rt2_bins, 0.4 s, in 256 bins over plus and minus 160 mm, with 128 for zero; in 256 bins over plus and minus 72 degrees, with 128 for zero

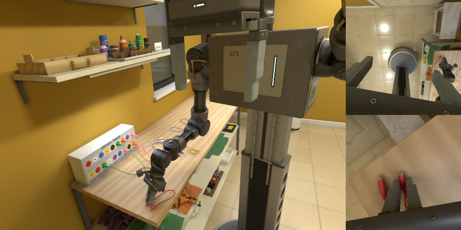R 428 -313 16, 44 -6 -90, -15 -99 0, 12. L 574 128 641, 0 0 -100, 0 -100 0, 110. Base. Camera 819 290 717, -65 -66 -38, -69 72 -8

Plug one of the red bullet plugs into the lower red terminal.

0 129 126 141 128 128 127 255 128 128 128 128 128 128 0 128 128 128
